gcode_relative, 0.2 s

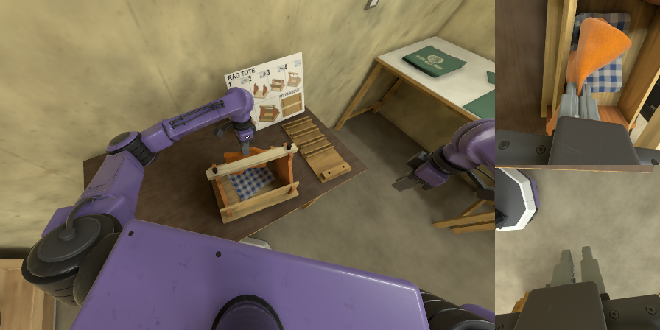R 397 -402 242, 0 -1 -100, 78 -63 1, 14. L 477 97 156, -18 -11 -98, -83 -52 21, 5. Base. Head 11 61. Camera 115 13 702, 48 10 -87, 20 -98 0

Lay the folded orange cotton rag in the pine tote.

T2 G91 G1 X-7.9 Y-4.7 Z-15.3 A-1.9 B3.2 C-0.1 S4.0
